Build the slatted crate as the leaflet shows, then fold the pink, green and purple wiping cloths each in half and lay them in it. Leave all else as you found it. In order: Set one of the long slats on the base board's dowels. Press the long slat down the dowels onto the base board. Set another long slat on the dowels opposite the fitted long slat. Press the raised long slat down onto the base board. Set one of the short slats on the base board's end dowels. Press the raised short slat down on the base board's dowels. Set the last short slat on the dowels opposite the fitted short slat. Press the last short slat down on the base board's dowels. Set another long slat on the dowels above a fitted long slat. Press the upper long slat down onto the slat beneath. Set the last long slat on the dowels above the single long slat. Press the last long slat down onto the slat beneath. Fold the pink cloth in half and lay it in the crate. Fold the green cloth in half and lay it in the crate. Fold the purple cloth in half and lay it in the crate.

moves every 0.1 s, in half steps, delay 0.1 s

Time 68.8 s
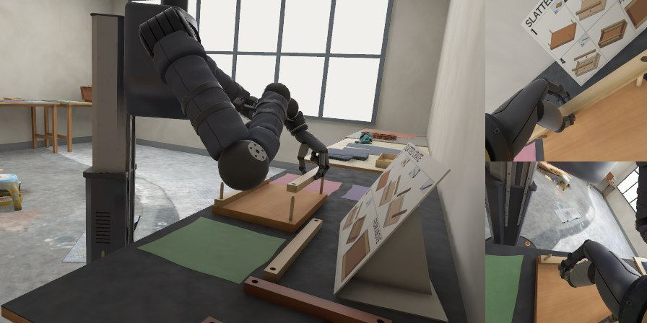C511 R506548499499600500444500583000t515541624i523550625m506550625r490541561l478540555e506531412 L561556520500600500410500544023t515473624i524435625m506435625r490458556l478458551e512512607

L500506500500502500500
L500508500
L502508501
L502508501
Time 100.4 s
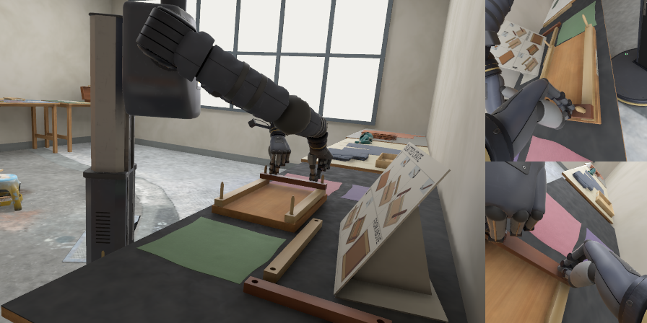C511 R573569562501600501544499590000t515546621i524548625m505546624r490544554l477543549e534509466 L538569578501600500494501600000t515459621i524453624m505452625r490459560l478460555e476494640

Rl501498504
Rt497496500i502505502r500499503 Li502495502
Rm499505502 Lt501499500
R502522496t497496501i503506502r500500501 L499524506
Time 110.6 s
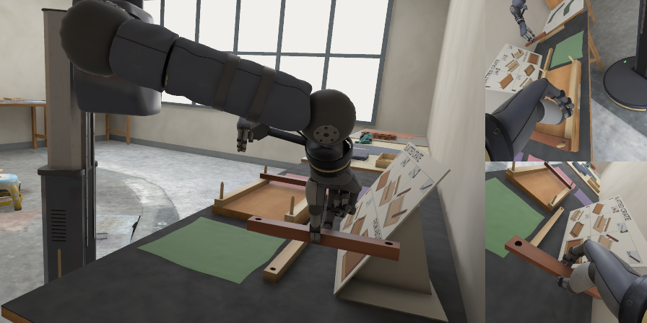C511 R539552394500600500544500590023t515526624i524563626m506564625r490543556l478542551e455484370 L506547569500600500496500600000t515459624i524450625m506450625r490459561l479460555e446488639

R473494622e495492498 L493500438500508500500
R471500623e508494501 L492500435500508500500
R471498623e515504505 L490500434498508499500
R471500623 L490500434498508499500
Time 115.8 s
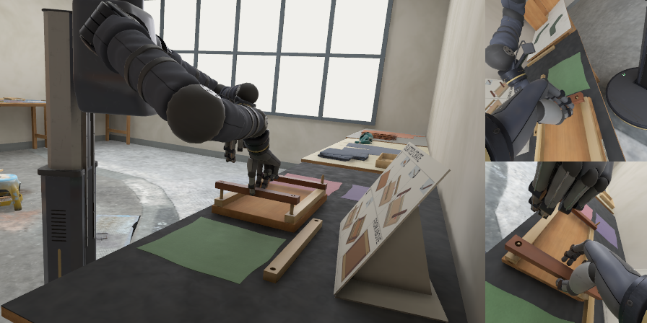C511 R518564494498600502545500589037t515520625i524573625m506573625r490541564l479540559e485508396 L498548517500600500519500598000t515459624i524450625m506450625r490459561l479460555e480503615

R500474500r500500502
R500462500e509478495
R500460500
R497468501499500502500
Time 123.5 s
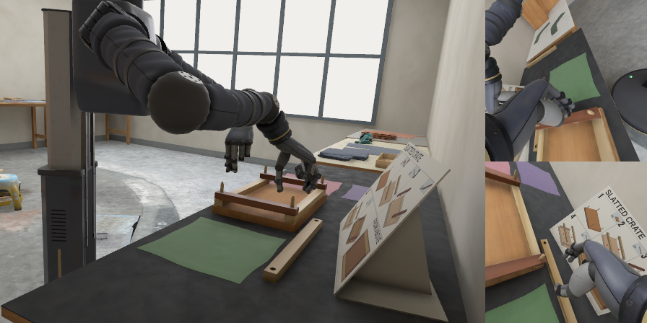C511 R541555464500600501599500516057t515511624i524583625m506583625r490540566l479539559e478505388 L500551502500600500519500598000t515456621i525449626m504451625r490457556l478458551e488507602

R512520459500556500500 L500486500i500501500r500501503
R509528467500556500500 L500490500r500500502
R507544470497552501500 Lt499500501l500500501
R507562475497546501500 Lt500492497i499505498m500504498r500500501
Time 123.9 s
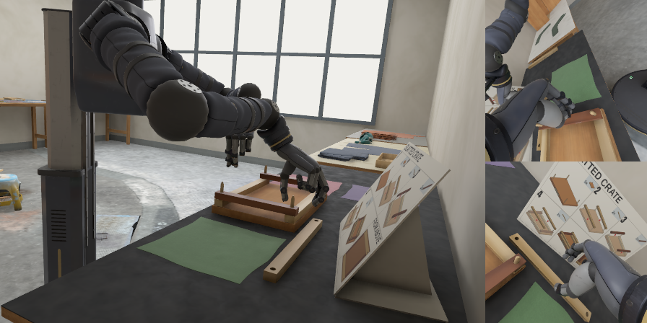C511 R543559456501600501598500478057t515511625i523582625m506583625r490540566l479539559e479508390 L500548502500600500519500598000t515458621i525450626m504450625r490459559l479460554e489506602

R505562485500530500500 Lt502477489i496512494m500512493
R501548494500512500500e500514509 Lt503475488i496513494m500513493r500499497l501499498
R498528499 Lt501485493i497507497m498508495
R500510500 Lt499494497i498501500m496503498
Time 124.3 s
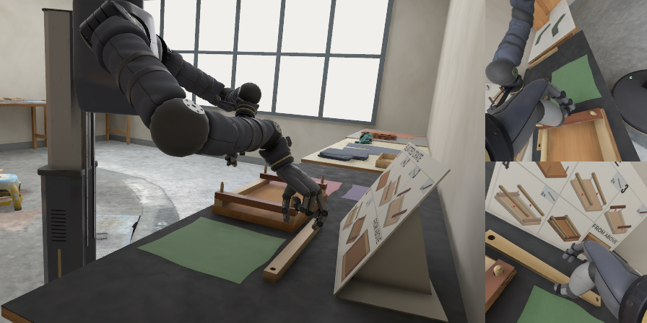C511 R544571452500600500590500456057t515511625i523582625m506583625r490540566l479539559e479514394 L500548502500600500519500598000t516454621i526453624m508451625r490458560l478460554e489506602

Lt498503500i499498501m497499500r500499498l500499498
Lt499507502i499497501m502497502
Lr499500500l500500501
Lr500501502l500501502
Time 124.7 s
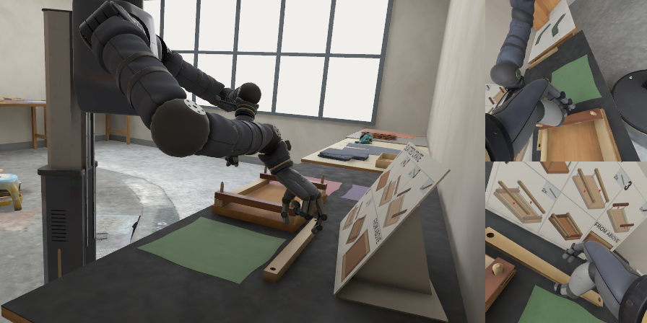C511 R544573452500600500590500456057t515511625i523582625m506583625r490540566l479539559e479514394 L500548502500600500519500598000t515453620i525450626m504451625r490457556l478458551e489506602

Lr500501503l500501503
L497500501
Lt499505501r500501502l501501501
hold
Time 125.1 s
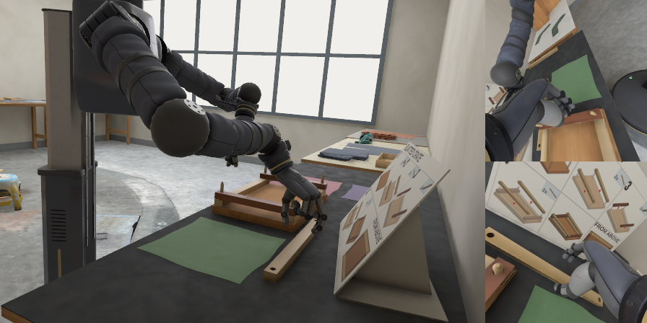C511 R544573452500600500590500456057t515511625i523582625m506583625r490540566l479539559e479514394 L499548502500600500519500598000t515454620i525450626m505451625r490458559l478459554e489506602

hold
Ri500499500m500499500
R500506500t500505500i500495500m500495500 Ll500500501
R499514502
R499524502i500495500m500495500
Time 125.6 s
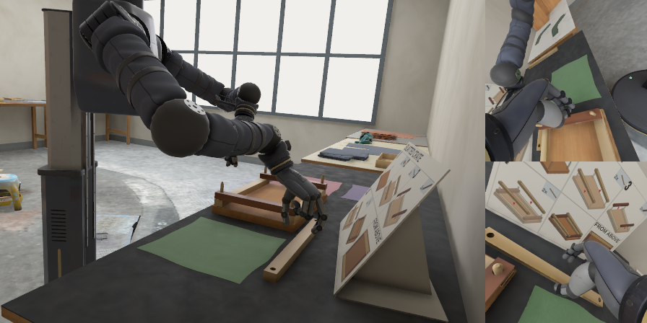C511 R544574452500600500590500456052t515513625i523580625m506580626r490540566l479539559e479515395 L499548502500600500519500598000t515456620i525450626m505451625r490459560l479460555e489506602

R500532500t500504500i500495500m500495500
R500534500t500504500i500495500m500495500 Lt499501501
R498532499t500504500i500495500m500495500 Li500501500
R498526499t500504500i500495500m500495500
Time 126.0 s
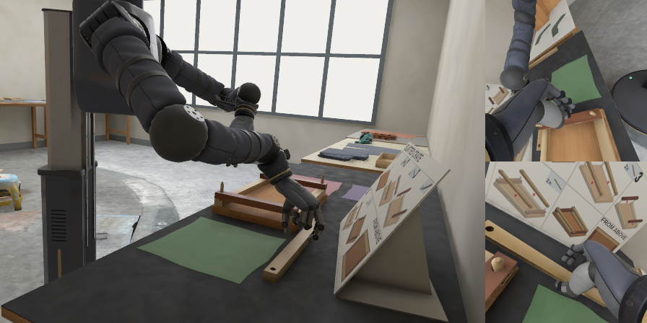C511 R544580453500600500590500456042t515518625i523574625m506575625r490540566l479539559e478517396 L499548502500600500519500598000t515457620i525450626m505450626r490459560l478460555e489506602

R499518502t500504500i500495500m500495500 Lt498507502i500499500m501499501r500501506l500501505
R499510502t500505500i500495500m500495500 Lt498506502
Rt500505500i500495500m500495500
Rt500505500i500495500m500495500 Lt500502501
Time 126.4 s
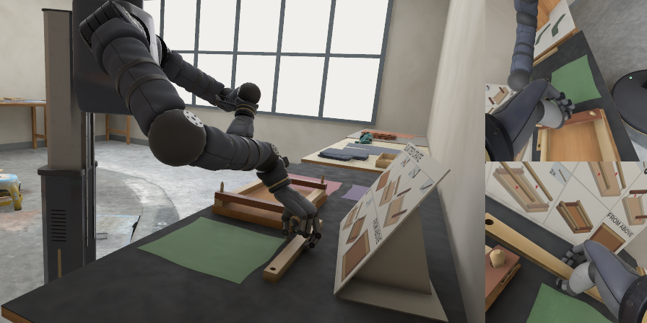C511 R544584453500600500590500456030t515523625i523568625m506568626r490540566l479539559e477519397 L499548502500600500519500598000t513462622i524452625m505449627r490460566l478461559e489506602

Rt500505500i501500500m500494500 Lt501500501i501497501m500500499
Rt500502499i500499499m500499499 Lt501502501
R500498500t501509498i499496499m500496498r500500499l500500499 Lt502489496i498504498m500508495r500500498l501500498
R501488498t501517495i499492498m499493496r500500497l500500497 Lt504474487i496512494m499515491r500500497l501500497
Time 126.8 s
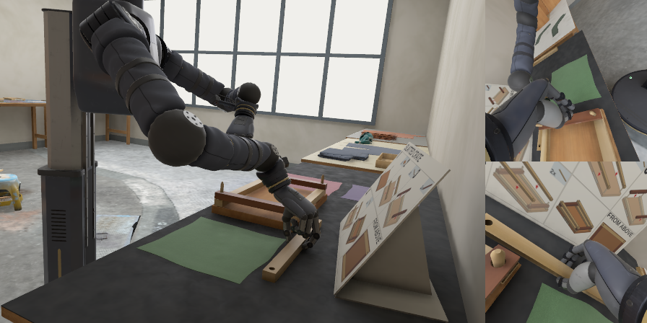C511 R544584453500600500590500456026t515525625i524566625m506566626r490540566l479539559e477519397 L499548502500600500519500598000t514463624i524452625m506449626r490460566l478461560e489506602

R501472498t502521494i499490497m499490496 Lt506463479i494517491m498519488
R500454500r500500497l501501497 Lt505472485i496511494m498513492r500500497l501499497
R499440502i499490497r500500497l501501498 Lt504482491i498504497m499508495r500500497
R500446500l501501498e509478491 Lt502491495i499503498m498504497r500500497l501500498
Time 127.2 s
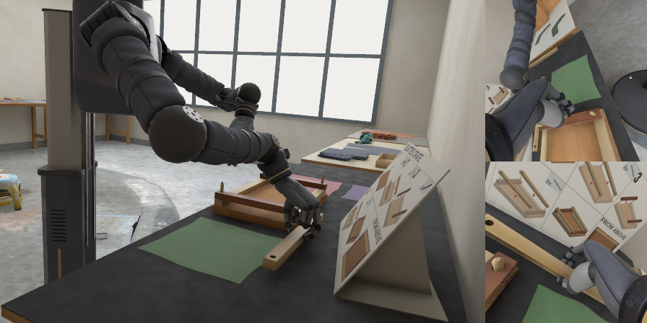C511 R544577453500600500590500456023t515527624i524565625m506565625r490540563l479540556e478517396 L499548502500600500519500598000t514457621i523455624m506453624r490460563l479461556e489506602

R498466499r500500497l500500498e508482493 Lt501500499i501500500m498500500r500500497l500500498
R500484500r500500497l500500498 Lt501507502i500496502m499497502r500500497l500500498
Lt501506502l500500498
Rt501520494r500501497l500501498 Lm501498501r499499499l500499499
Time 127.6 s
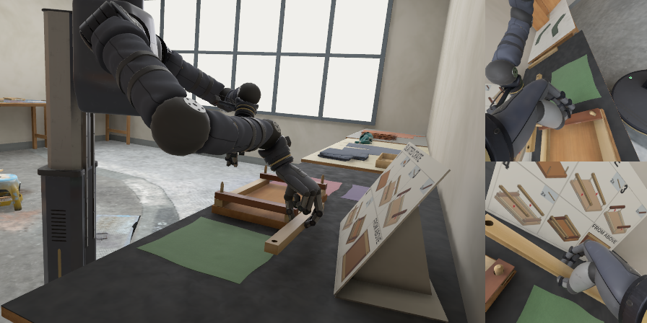C511 R544570452500600500590500456023t515527624i524565625m506565625r490540559l479540553e479514394 L499548502500600500519500598000t515460621i525451625m505451625r490460559l479460554e489506602

Lt501495498i499503498m500503498r499498500l500499500
R499496502 L501500503t503479491i497511495m499511493
R499484502 L510500511500496500500t504472486i495514493m499515491r500499499
R502466510r499501499l500501499 L522500525500492500500t503480491i496510495m501509495r500499498l500499498
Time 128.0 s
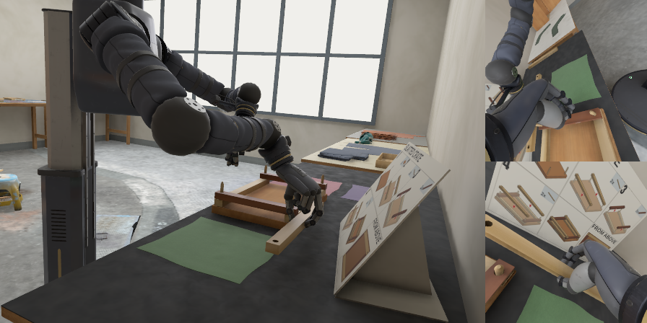C511 R544569453500600500590500456023t515527624i524565625m506565625r490541557l478541552e479513394 L500548503500600500518500598000t516453619i525453624m504457621r490458559l479459553e488506603

R508446535 L541500549500486500500t501494498i497505498m501501500r500499497
R514432561 L559500573500478500500t499503501i499502500m500497502
R519430583 L570500587500474500500t497510503i499498501m499494504r500499498l500499498
R522436596e565494580 L575500591500474500500m500494503r500499500l500500499
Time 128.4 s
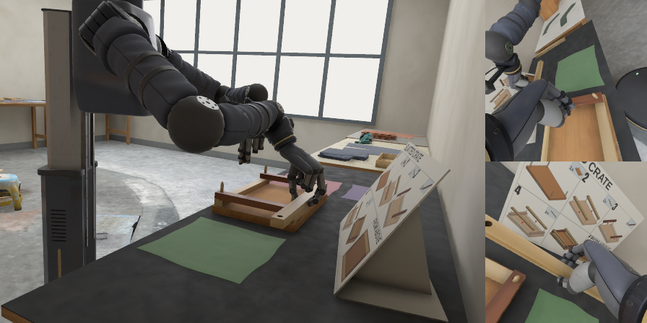C511 R547555465500600500590500456023t515527624i524565625m506565625r490542556l478542551e488513403 L513548517500600500503500600000t516455620i525450626m505456622r490458556l478458551e482503612

R525456606e563494594 L578500590500472500500r500500502l501501501
R527478611e555500606 L577500587500472500500m500495502r500501503l501502503
R527490615e544502610 L576500589500472500500i499501500r500501503l501501503
R527496615e537498613 L578500590501472498500t500494498i498504498m500503498r500501502l500501502
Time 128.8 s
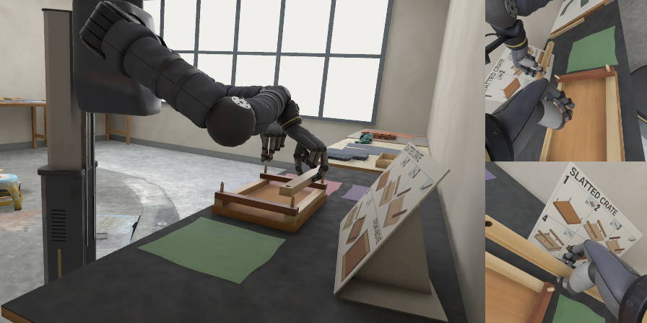C511 R553549489500600500590500456023t515527624i524565625m506565625r490542556l478542551e501512425 L530548537499600500482500598000t515463622i525450626m505450625r490458559l479460553e476500620

R527500615e528492614 L577500592501474498500t502486495i497508497m500507496l500500501
R528502614e520488612 L576500589500474500500t502484494i498508496m500508496r500499498l500499499
R524512603e509490605 L576500589500472500500t502490496i499503498m500505497r500499497l501499498
R518524585e500494588 L576498589501472498500t501499500i500499500m500500501l500499498
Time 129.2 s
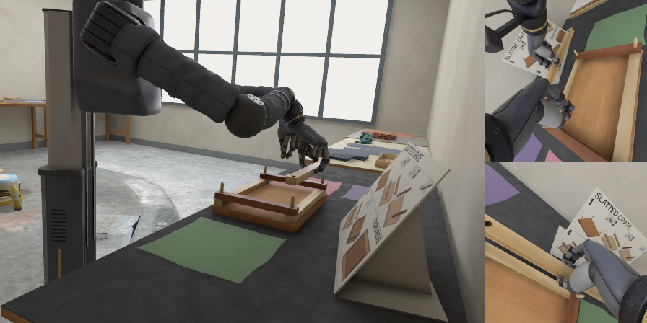C511 R559550514500600500590500456023t515527624i524565625m506565625r490542556l478542551e506510450 L548548557499600499461501592000t514459621i524455624m505453624r490458558l478459553e474498622

R511532549 L572498583503474499500t500503501i501496501m500498501r500499498l500499498
R505532513 L564500573502476501500t500503501r499500500l500500501
R502522496 L547500552501482498500i501496501r500501502
L530498531501490498500r500501503l501501503
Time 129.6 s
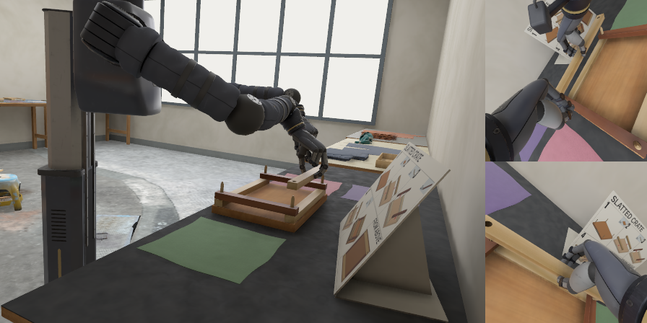C511 R561556520500600500590500456023t515527624i524565625m506565625r490542556l478542551e505511457 L562548573500600499446500584000t514463622i523454624m505451625r490458557l478459552e477497620

L512498517t501497499i500498500m500501499r500501503
Lt502489496i500502499m500505497r500500501
Lt503484494i499505498m500507496r500500499l500500499
Lt502493498i500500499m500503499r500499497l500499498
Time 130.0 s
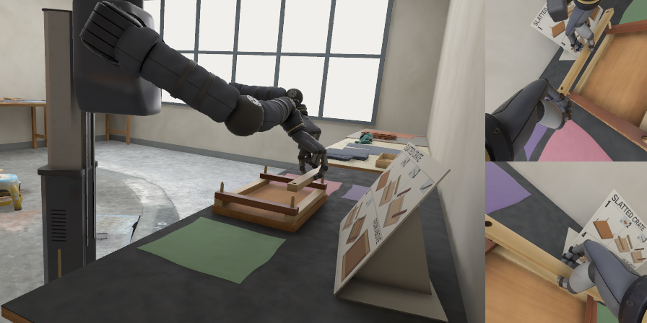C511 R561556520500600500590500456023t515527624i524564625m506565625r490542556l478542551e505511457 L564548575500600500445500583000t514461622i523455624m505452624r490458560l479459554e478497620

Lt501502501i501496502m500499501
hold
R500500500 L500500500r500500501l500501501
R500504500 Lr500501502
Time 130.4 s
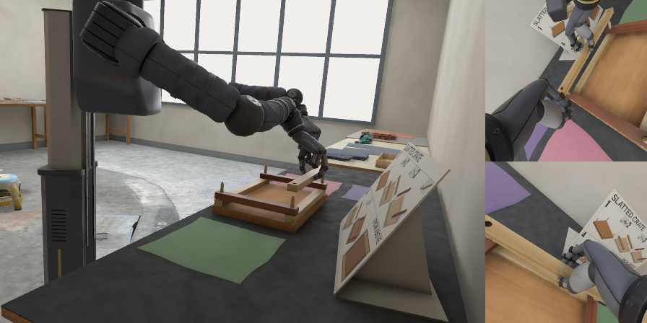C511 R561557520500600500590500456023t515527624i524565625m506565625r490542556l478542551e505511457 L564548575500600500445500583000t514462622i524453625m505451625r490457557l478459552e478497620

R501506498503500499500 Lt501498499i500499500m500502499r500501503l501501502
R503508499503502499500 Lt501490496i499503498m500505497r500501501
R503510499503502499500 Lt502485494i498506497m500508496r500500499l501500499
R500510500 Lt501493498i500501499m500503498r500499497l500499498
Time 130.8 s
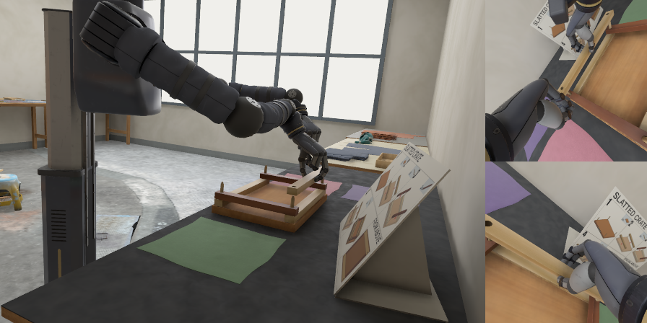C511 R561558520501600501589500455023t515527624i524565625m506565625r490542556l478542551e504512457 L564548575500600500445500583000t514461622i523454624m506453624r490459560l479460554e478497620

R500510500t503520494i498490497m500491497r500501499 Lt501502501i501496502m500499501
R500510500
R498510499 Lt500501500r500500501l500500501
R498510499 Lr500501502
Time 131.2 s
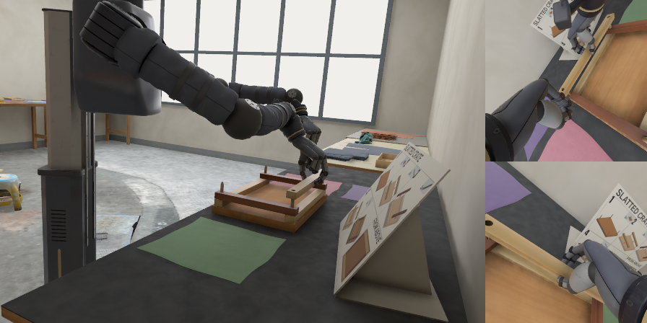C511 R562561520501600502589500455023t515527624i524565625m506565625r490543556l478542551e503514457 L564548575500600500445500583000t515462622i524452625m506452625r490458557l478459552e478497620

R498512499 Ll501501502
R498512499 Lt500497500i500501500m500501499r500501502l501501502
R501510498 Lt501490497i499504498m500505497
R501508498 Lt502484495i498507497m499507496r500499499l500499499
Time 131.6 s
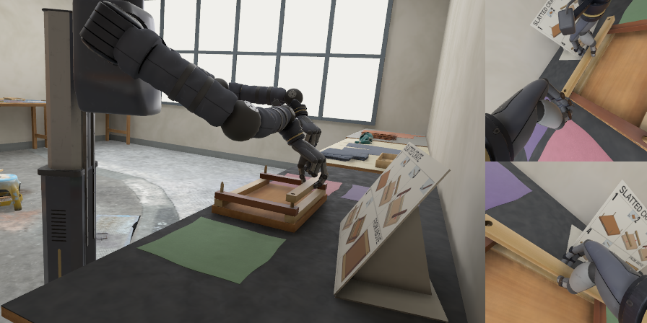C511 R562564520501600502589500455023t515527624i524565625m506565625r490543556l478542551e503515457 L564548575500600500445500583000t515461622i524453625m506452624r490459560l479460554e478497620

Lt500493498i499503499m500503498r500499497l500499498
Lt500502500i500498500m500499500
Lr499499498l500500499
Lt500502500r499500501l500500501
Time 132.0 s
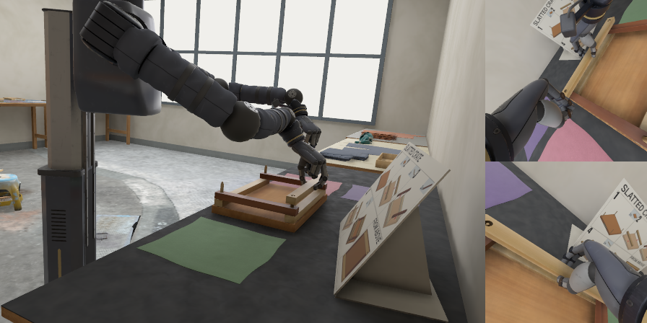C511 R562564520501600502589500455023t515527624i524565625m506565625r490543556l478542551e503515457 L564548575500600500445500583000t514461622i523453624m506451624r490458557l478459552e478497620

hold
R498500499t501510498i499495499m500495499 Lr500501502l501501502
Rt500501500i500499500m500499500 Lr500501502
Rt500498500i500501500m500501500 Li501498501
Rt500497500i500503500m500503500 Lr500500501
Rt500497500i500504500m500504500
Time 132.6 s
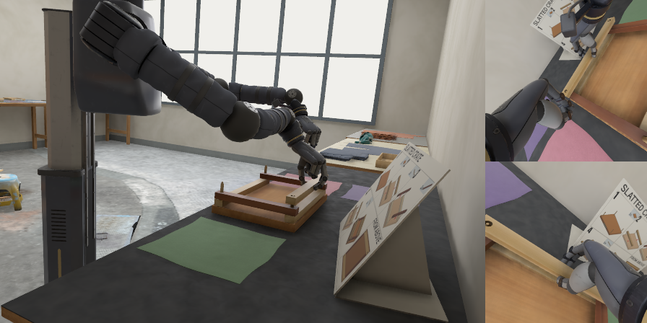C511 R562564520501600502589500455027t515525624i524566625m507566626r490543556l478542551e503515457 L564548575500600500445500583000t514462622i523453625m506451624r490459560l479460554e478497620

R500500500t500495500i500505500m500507500r500499502l500499501
Rt500497500i500504500m500505500r500497503l501497503 Lt501493498i499503498m499504498
Ri500503500r500498506l500499504 Lt501485495i497507497m499507496r500500499
Rr500499504l501498504 Lt502484495i497507497m499507496r500499498l500499498
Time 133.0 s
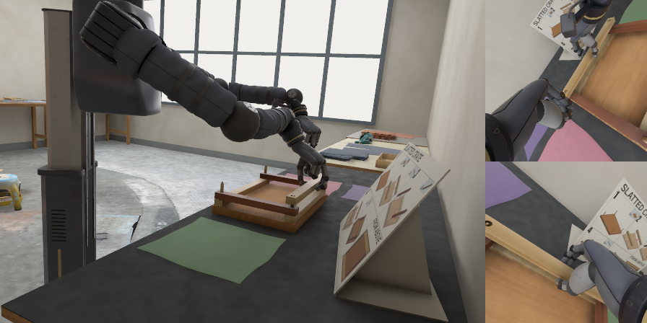C511 R562564520501600502589500455037t515521624i524572625m507573626r490540559l478540553e503515457 L564548575500600500445500583000t515460622i524453624m505453624r490459560l479460555e478497620

Rr500500503l501499506 Lt501493498i499503499m500503499r500499497
Rr500500502 Lt500503501i500499500m501499501l500499498
Rr500500502 Lm501499501
Rr500500502 Lr500500501l500500501
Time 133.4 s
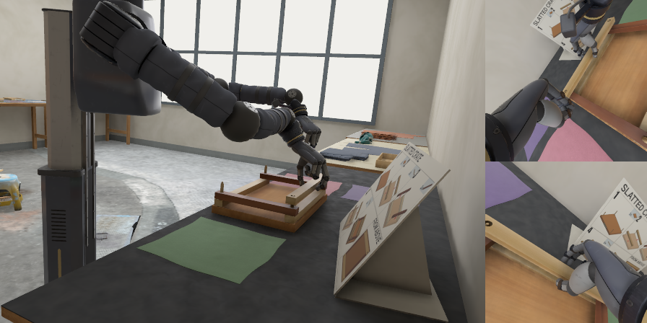C511 R562564520501600502589500455037t515521624i524572625m507573626r490540562l479539559e503515457 L564548575500600500445500583000t515460622i524451625m506452625r490458558l478459552e478497620

Rr500500502l500500501 Li500501500
R500490500r500500502 Lr500501502l501501502
R500474500r500500502
R500462500
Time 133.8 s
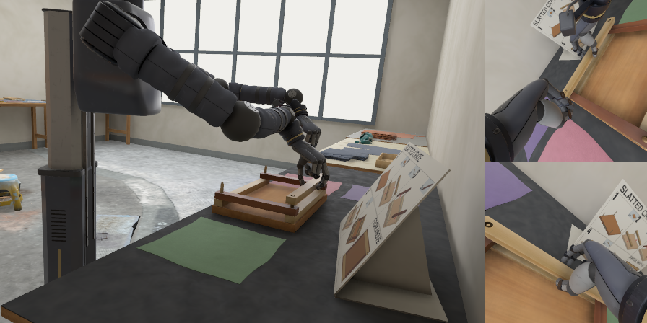C511 R562562520501600502589500455037t515521624i524572625m507573626r490540565l479539560e503514457 L564548575500600500445500583000t515461623i524451625m506451625r490459559l479460554e478497620

R500458500 Lr500500501
R499468497
hold
R500498500
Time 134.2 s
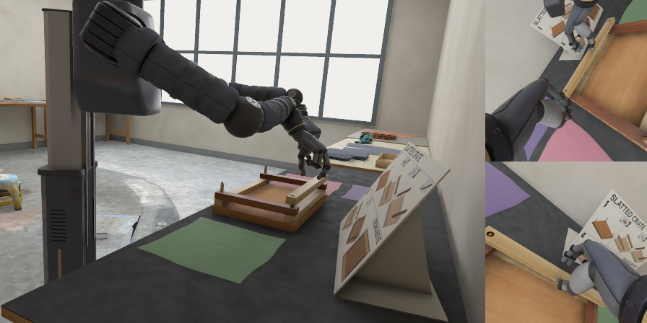C511 R561555520501600502589500455037t515521624i524572625m507573626r490540566l479539560e504512456 L564548575500600500445500583000t515461623i524451625m506451625r490459560l479460554e478497620

hold
hold
R495500491500496500500t500505500i500495500m500494499 L503502493
R490500478500490500500e504500462 L508504482
R482502461500480500500t500505500i500495500m500494500 L516506465
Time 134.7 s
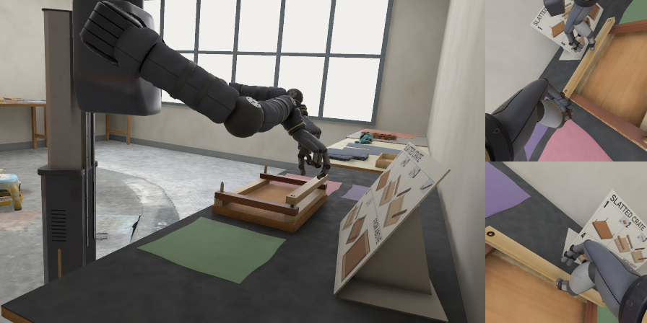C511 R561555519501600502590500456036t515521624i524572625m507572626r490540566l479539560e504512455 L564548574500600500445500583000t515461623i524451625m506451625r490459560l479460554e478497619

R477502448498474499500t500504500i500495500m500495500 L522510455e527500475
R473504444497472501500t500504500i500495500m500495500 L525512445
R473504444499472502500t500504500i500495500m500495500 L527512444
R473504444500470500500t500504500i500495500m500495500 L527514446
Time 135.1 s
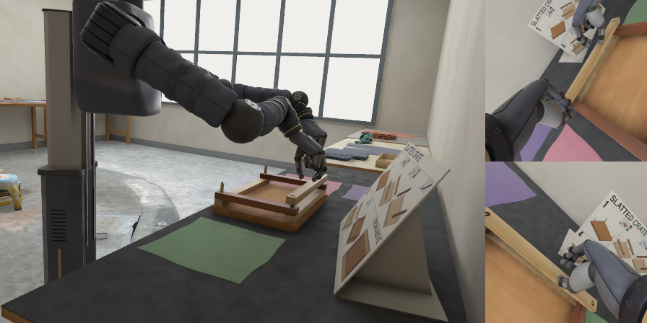C511 R556556509501600501596499473023t515527624i524565625m507564625r490540566l479539560e503514439 L568550565500600500445500583000t515461623i524451625m506451625r490459560l479460554e483498614

R473502444500470500500t500504500i500495500m500495500 L526514448
R473504444499472502500t500504500i500495500m500495500e479488420 L525516450
R474504446497474501500t500505500i500494500m500495500 L522518455
R481502460499480502500t500505500i500494500m500495500 L512520473
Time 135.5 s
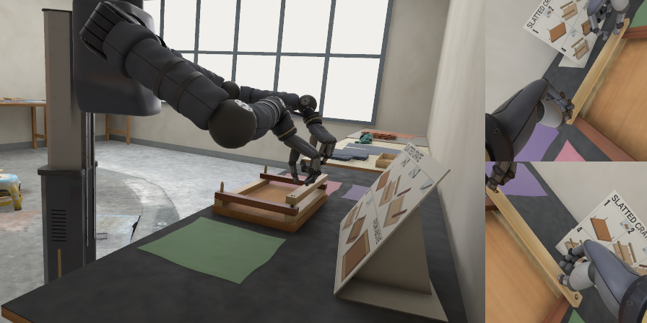C511 R549557495500600500600500498011t515532624i524558626m507558625r490540566l479539560e497512417 L575554552500600500445500583000t515461623i524451625m506451625r490459560l479460554e491500602

R487502476500486500500t500505500i500494500m500495500 L504520491
R493506490t500505500i500495500m500495500 L500518500
R499514497t500505500 L499518502
R500520500t500505500 L499518502
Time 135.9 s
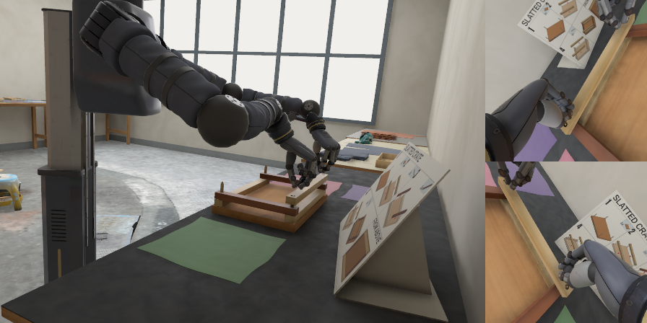C511 R547558491501600500600499507000t515538625i524552626m507552626r490540566l479539560e495512412 L576558550500600500445500583000t515461623i524451625m506451625r490459560l479460554e492502600

R500522500t500505499i499497499m499497499 L500520500500498500500
R501520498t501514495i498493497m499493497r500500498l500501498 L501520498
R501520498t502522490i497489495m499490494r500500497l501500497 L500518500
R500516500t504532483i495484492m499486491
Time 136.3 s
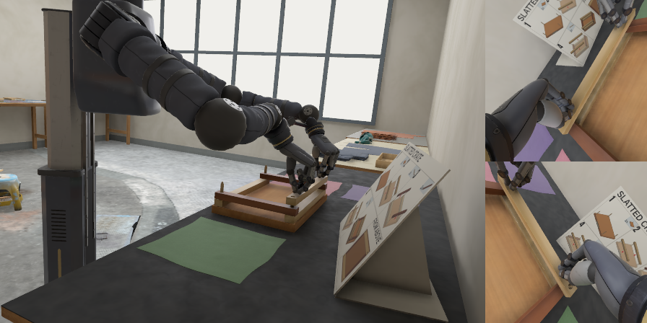C511 R547562491501600500600499506000t515542624i524549625m506549625r490540565l478539559e494514412 L576563550500600500444500583000t515461623i524451625m506451625r490459560l479460554e492504598

R500512500499500502500t505534480i495483491m498485490r500500497l501500497
Rt505537477i494482490m498483489r500500497 L503502499
Ri494482490l501500498
Rt506534478r500500497l500500498 L500502500
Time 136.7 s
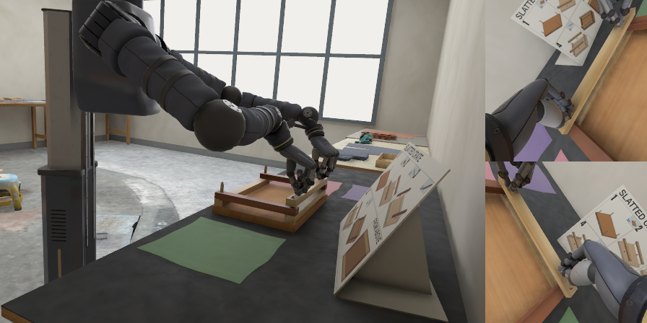C511 R547562491501600500600499507000t515546622i523549625m506547624r490540562l479539556e494514412 L576563550500600500444500583000t515462623i524452625m506451625r490459560l479460554e492504598

R499516497m499484489l500500498 L502508501
R499522497t505529483i495484492m499486491r500501497l500501498 L502516501
R499526497l500501498 L502522501t500499500
R501528498t505528484m499487492 L501526503t501492498i499502499m500503498l500500501
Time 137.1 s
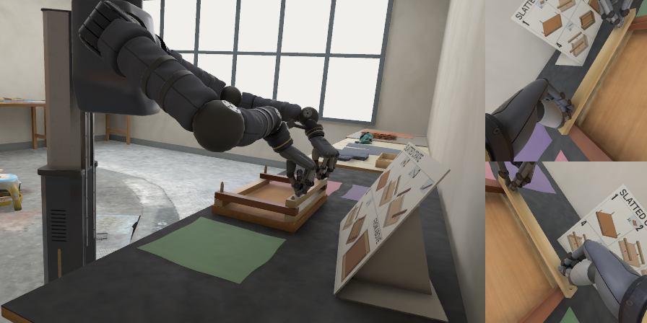C511 R547563491501600500600499507000t515547622i523548625m505547624r490540559l479540553e494515412 L576564549500600499444501583000t515462623i523453625m506452624r490459560l479460554e492505598

R500526500t503521489i496489495m499490494r500501498l500501498 L501528503t503477490i497510495m499510494
Rt502514493i498494497m499494497r500501497l500501498 Lt506465481i495516491m498516489r500500499l500499499
Rt500507496i499498499m499498499l500501498 Lt506465480i494516491m498516489r500499497l500499498
R497526501t499504497i499500500m499499500r499501498l500501498 Lt506468481i494514492
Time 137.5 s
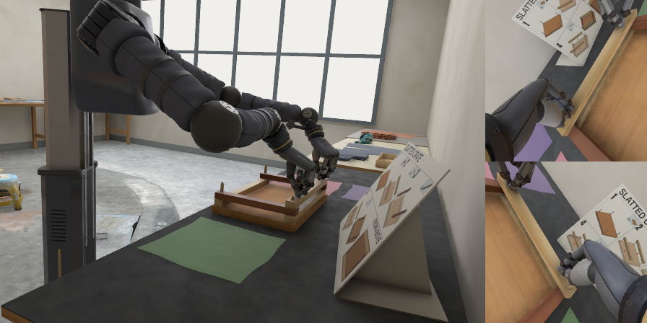C511 R547564490502600501600498506000t515546622i525547624m505547624r490542556l478541551e493515412 L576564549501600499444502583000t514456621i523455623m505454623r490459560l478459554e492505597

R497522501t501510495i499497499m500497498 L499522506t506470482i495514492r500499497l500499498
R500496500t501501499i500505501m501505500r500500501l500499501 L499510502l500499498
R501470494498502504500t500482502i502521503m500522502r500499506l501498505e510478492 L501496498
R497452463499514502500t499467503i501531502m500532503r500498510l501498507 L501484498
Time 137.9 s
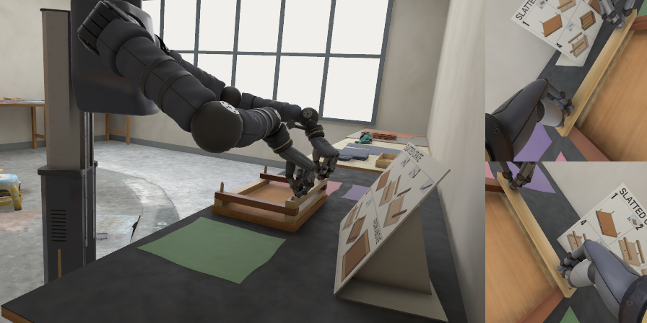C511 R547563490500600500600500506000t515545622i525551625m505550624r490542555l478541550e494513412 L576564549500600500444500583000t515455621i523454624m506454623r490457557l478458552e492505598

R484454429500528500500t500468502i501528500m501524501 L499472497r499499499e502480510
R474476403500538500500i498517498m501516499 L496462498t505473485i495515492m499513491r499499498l500500499
R472498386500546500500r500500502l500500502 L497460497t503481489i497510495m498509494l500499498
R475506381500548500500t500498500r500500502 L501460498t502489494i498506497m499505497r500499498
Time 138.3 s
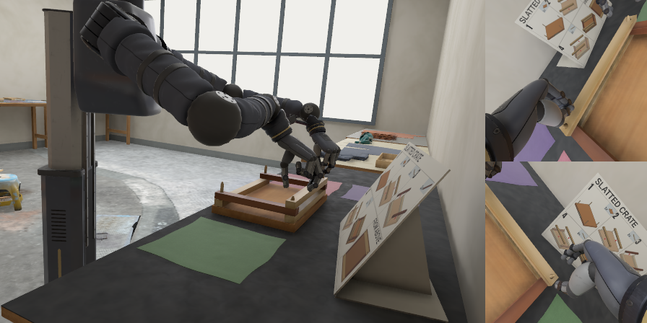C511 R543555473500600500599500483053t515512624i525581626m506580625r490540564l479540556e487510400 L576558549500600500444500583000t515455621i523453624m506454623r490457555l478458551e492501600

R475508381499548502500l500500502e449484437 L500464500t500497497i499501499m498501499r500499498l500499498
R473508380499548502500e448478439 L499468502t499505500i499497501m497497501r500499498
R473506380498548499500e449476444 L497474501t499507501i500497501m500496502r500500501l501501501
R473506380498548499500l500500501e447474447 L498482499i501498501r500501503l501502503
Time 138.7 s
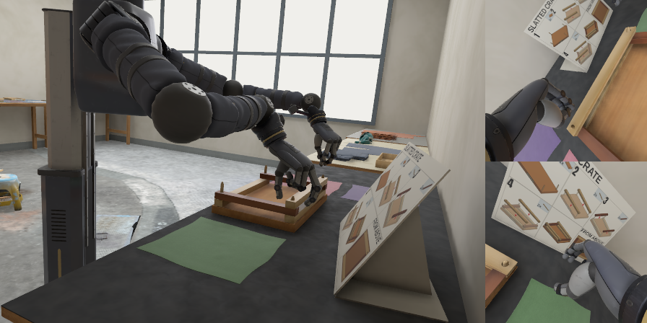C511 R537557450500600501588500452056t515511624i524582625m506582625r490540566l478540558e478508389 L576551548500600500444500583000t515457620i524452624m504453623r490456554l477457549e492498601

R473506380499548502500e447470452 L501488498i500499501r500502505l501502504
R472508382499548502500e447466456 Lt502487496i498507498m500507497r500502505l501502504
R474508383500548500500 Lt504472487i495515493m499514491r500501502l501501502
R472506382500548500500 Lt505466481i494518490m499518488r500499500l501500500
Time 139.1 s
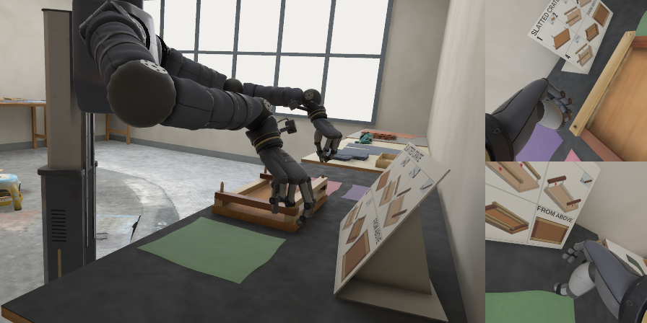C511 R531558423500600500564500424056t515511624i524582625m506582625r490540566l478540559e466501378 L576548548500600500444500583000t514460621i525451625m505451625r490458558l478459553e493497602

R472506382499548502500 Lt504476488i497514493m498512492r500499497l500499498
R473506380499548502500 Lt503484492i504511495m497508495
R473508380500548500500 Lt501493496i502506497m497504498l500499498
R474506383498548499500 Lt500502500i501501500m498499501r500499498l500499498
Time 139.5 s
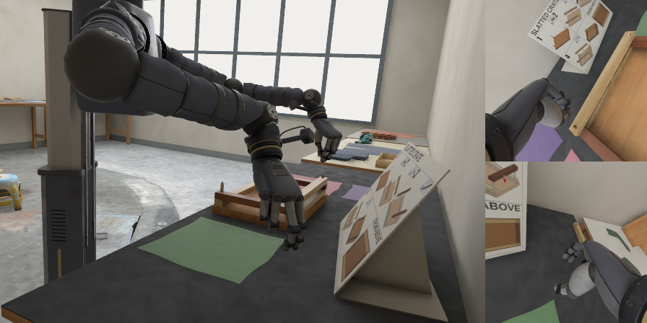C511 R524560397500600500532500405056t515511624i524582625m506582625r490540566l478540559e455492371 L576548548500600500444500583000t515455620i523451625m506453624r490458557l478459552e493497602

R474506383497548501500 Lt499511503i500496502m502495503r500499498
R472506382500548500500 Lr500499500l501500500
R473506380500548500500 Lr500501502l501501502
R473506380500548500500 Lt500496499i499504499m500502499r500501504l501502504
